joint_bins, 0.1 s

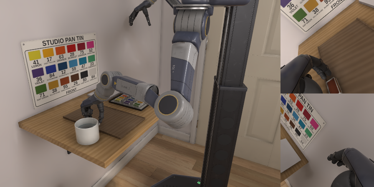R joints 92 88 -45 111 93 -98 18, 366 -383 409, 0 0 -100, 100 0 0, 96, tips 15 -12 123, 21 106 124, 4 106 125, -13 107 122, -28 104 102. L joints 74 42 -102 102 28 -55 20, 469 185 40, 2 -1 -100, -96 29 -2, 44, tips 15 -17 124, 23 -76 125, 7 -76 125, -10 -40 66, -22 -40 59. Torso joints 674. Base. Camera 117 965 495, 17 -91 -37, -98 -18 0

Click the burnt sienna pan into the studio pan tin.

128 128 128 128 128 128 128 255 128 128 128 128 128 128 128 128 128 128 128 128 128 128 128 129 127 127 126 127 130 128 118 128 128 128 128 128 128 128 128 128 128 128 128 128 128 128 128 128 128 128
